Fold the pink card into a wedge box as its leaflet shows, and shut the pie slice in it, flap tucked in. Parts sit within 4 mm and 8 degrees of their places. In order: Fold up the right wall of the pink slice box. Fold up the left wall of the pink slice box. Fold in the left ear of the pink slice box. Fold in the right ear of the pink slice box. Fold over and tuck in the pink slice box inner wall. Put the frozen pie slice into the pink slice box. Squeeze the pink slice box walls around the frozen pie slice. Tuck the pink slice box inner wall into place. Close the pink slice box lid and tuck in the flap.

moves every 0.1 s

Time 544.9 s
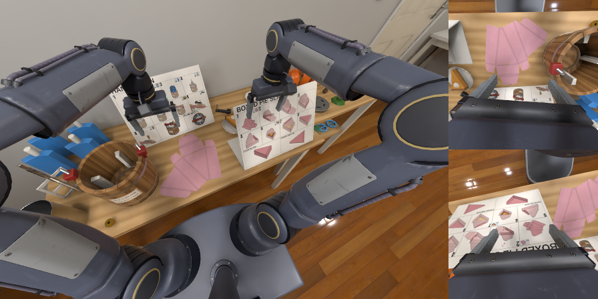C556 R541599356500600500405500467110e570536283 L449602339500600500405500467110e431537263

R500499499 L500499499
R500497499 L500497499
R500492499e500493500 L500492499e500493500
R500485499e500485500 L500485499e500485500
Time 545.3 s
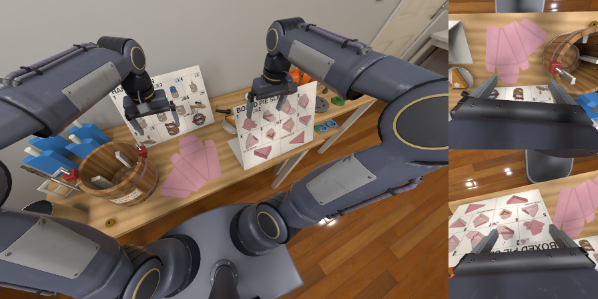C556 R541599356500600500405500467110e570537283 L449601339500600500405500467110e432538263

R500478499e500479500 L500478499e500479500
R500474498e500478500 L500474499e500478500
R499474498e500478500 L500475499e500478500
R499475499e500478500 L500476498e500478500
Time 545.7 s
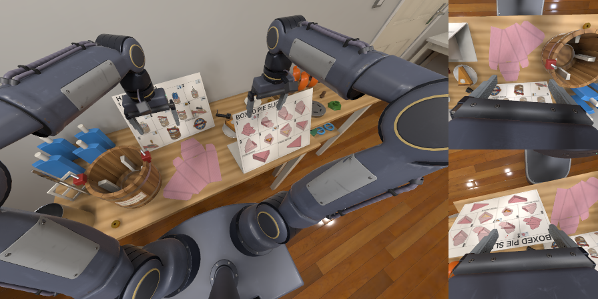C556 R541597355500600500405500468110e570537283 L449600339500600500405500467110e432538263

R500477499e499478501 L500477498e500478500
R500479499e500479501 L500478499e500479500
R499478499e500478500 L500478499e500479501
R500478499e500479500 L500478499e500479500
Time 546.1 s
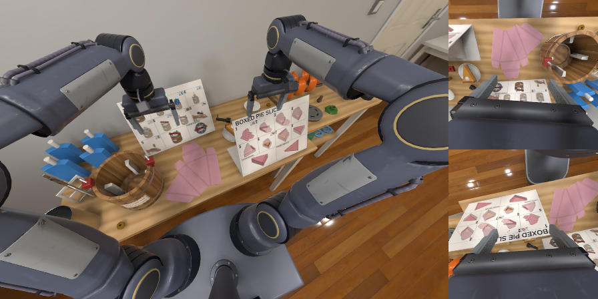C556 R541597356500600500405500468110e570537283 L449600339500600500405500468110e432538263

R499478499e500479500 L499479499e500479500
R501479499e500479500 L499479499e500479500
R500479499e500479500 L500480499e500479500
R500480498e500479500 L500480498e500479500
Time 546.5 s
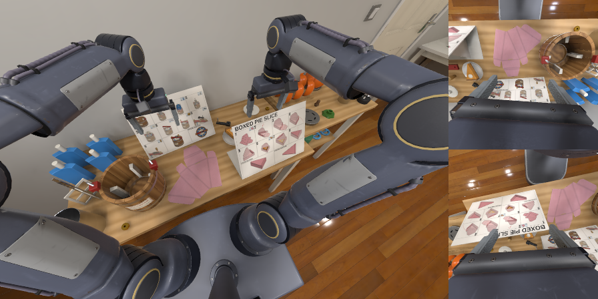C556 R541597356500600500405500467110e570537283 L449600339500600500405500467110e432538263

R500484498e500479500 L500484498e500479501
R500490499e499485500 L500490499e500485501
hold
R499499499
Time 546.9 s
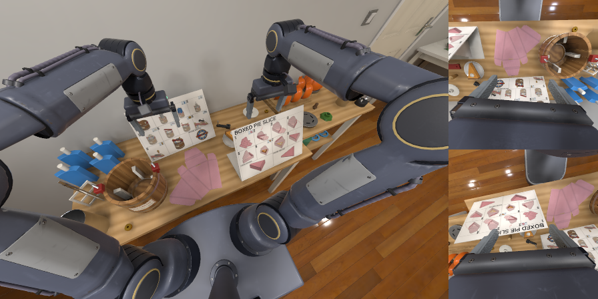C556 R541599356500600500405500467110e570536283 L449602339500600500405500467110e432537263

hold
hold
B500499501
B497494508
B493483521
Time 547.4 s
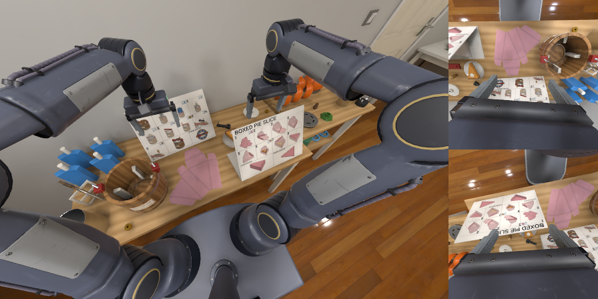C556 R541599356500600500405500468110e571536283 L450602339500600500405500468110e432537263

B487470536
B483458549
B480449561
L502499499 B479443568
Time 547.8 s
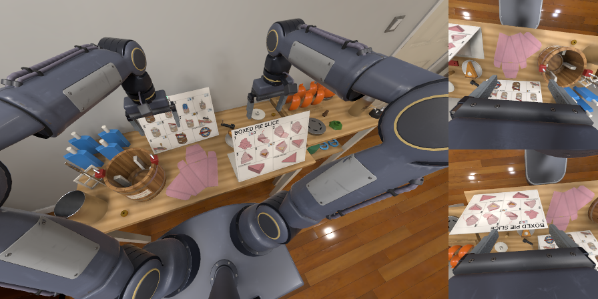C556 R541599356500600500405500468110e571536283 L450602339500600500405500468110e432537264

B478440571
B477440571
B478443568
B481449561
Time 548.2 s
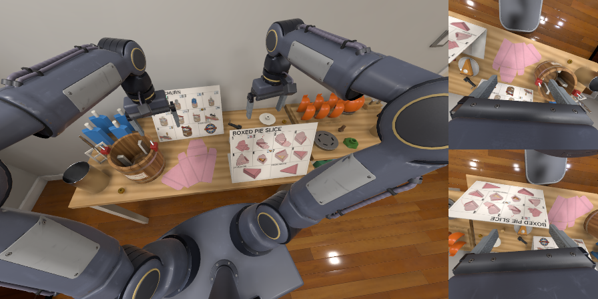C556 R540599356500600500405500468110e569536284 L449602340500600500405500467110e431537264

B484458551
B488470537
B492482522
hold
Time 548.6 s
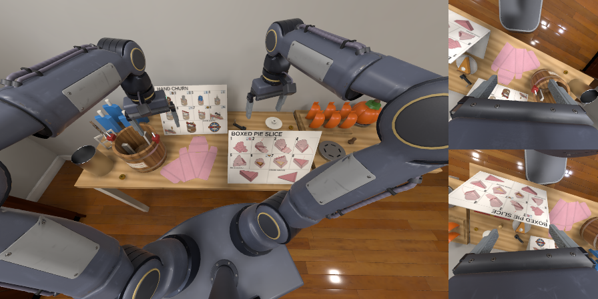C556 R540599356500600500405500468110e569536283 L449602339500600500405500467110e431537263

hold
hold
hold
hold
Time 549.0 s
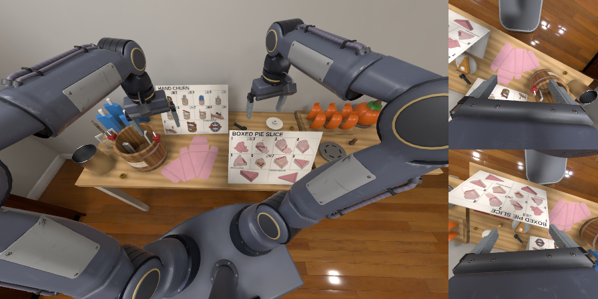C556 R541599356500600500405500467110e570536283 L449602339500600500405500467110e432537263

hold
hold
hold
R487504498500503500493 L501508500503503500493
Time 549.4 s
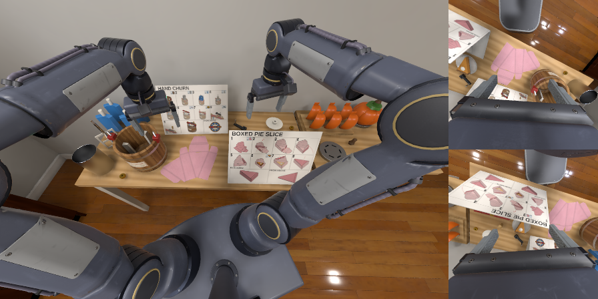C556 R540599356500600500405500468110e570536283 L449602339500600500405500468110e432537263

R474510496500506500483 L503518502505507499482
R460516495500508501500 L503527504507510498500
R452518495500510501472 L504532506509512498470
R449520495500512501500 L504534506511513498500
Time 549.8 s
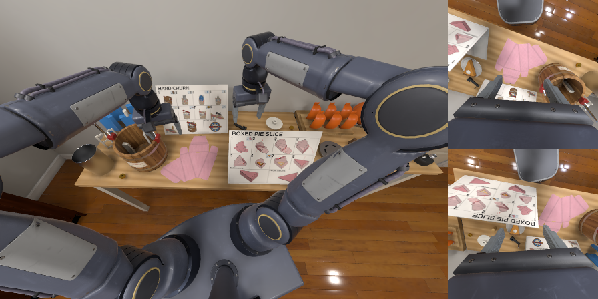C556 R523606354499600499402499480082e566536288 L451614342503599511402505483082e430537262

R449521495500512501490 L505534506511514498480
R450524495500512501500 L505535506511514498500
R452526498501512501495 L506535506510514498488
R455531501501513501500 L505536506510513498500
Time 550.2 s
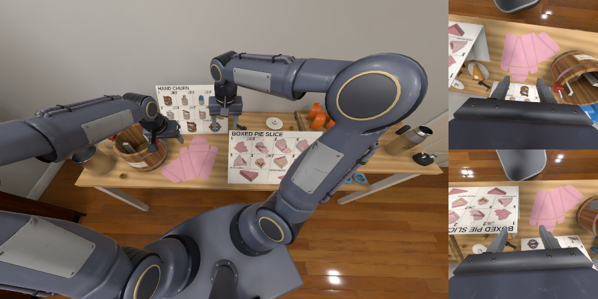C556 R503617354498600500400498498067e557536297 L453629345510597524400509504057e428538263

R459535504500514501496 L505534507511513498490
R464540507500514502500 L505534508511513498500
R467543509500514502500 L505536509511514498491
R472546509501513501500 L504538511510514498500
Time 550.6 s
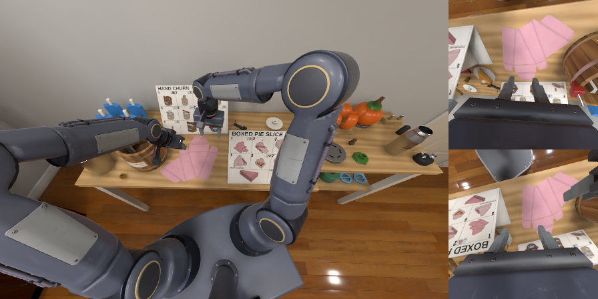C556 R488634357497600500402497518063e543540308 L455644349518591536404510525038e425541269

R477548508501511501497 L503539513510514498493
R486551506500507501500 L502539515511513498500
R494553504500505501500 L502540516511513498493
R500554503 L501541518510513498500
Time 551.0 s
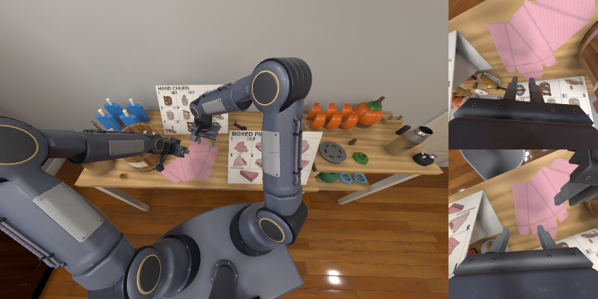C556 R482656360497600501404497528060e531547318 L456662355529585544411507544024e418550282

R503554502 L500543521510513498494
R505554502 L500542521511513498500
R506552501 L500540520510513498496
R505545500 L500535517509511498500
